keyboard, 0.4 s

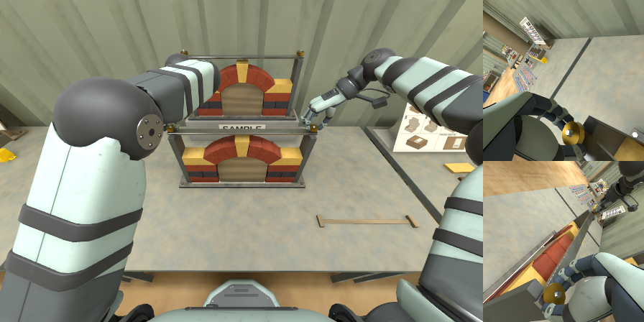R 234 314 429, 0 100 1, -100 0 4, 25, tips 13 20 105, 20 58 105, 6 58 105, -9 34 55. L -232 315 429, 0 100 -1, 99 0 -17, 26, tips 12 -19 104, 20 -57 105, 6 -57 106, -8 -33 55. Base. Head 0 48. Camera 603, 0 75 67, 100 0 0

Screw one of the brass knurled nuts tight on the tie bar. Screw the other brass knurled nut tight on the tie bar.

R> s1 q3 x18 thumb 1 12 -4 index -1 -7 -2 middle 0 -7 -2 ring 0 0 -1 L> d1 q3 x19 thumb 1 -15 -4 index -1 6 -2 middle -1 6 -3 ring 0 0 -3
